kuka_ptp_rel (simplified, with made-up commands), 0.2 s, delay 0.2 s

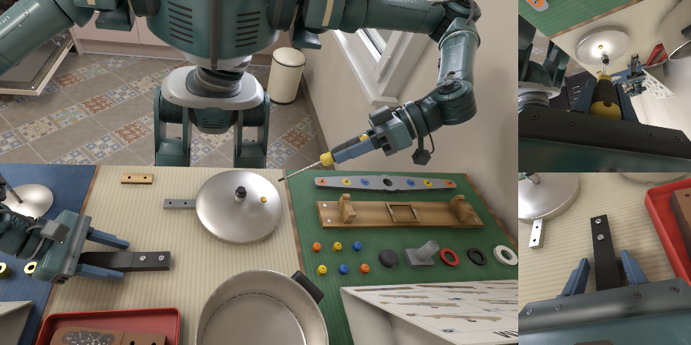R joints 46 51 -64 84 -63 60 -82, 469 -172 20, -1 78 -63, 100 1 0, 52. L joints 49 92 -57 120 -44 63 72, 333 254 192, 0 -77 -64, 85 -34 40, 31. Torso joints 409. Base. Camera 725 3 584, -64 16 -75, 8 99 13

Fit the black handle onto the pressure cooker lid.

R: GRIP(0.0)
L: GRIP(0.4)
